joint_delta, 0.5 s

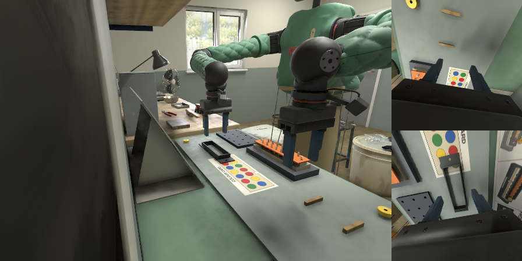R joints 81 11 -93 76 -98 83 -14, 850 128 961, 0 0 -100, 98 -17 0, 68. L joints 84 55 -95 81 -92 80 105, 878 478 989, -1 -1 -100, 98 -21 0, 64. Torso joints 783. Base. Camera 1299 707 1193, -50 -81 -30, -84 54 -3

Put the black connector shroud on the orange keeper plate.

R486495494490490488518500 L500487504450503501463500 B500500500
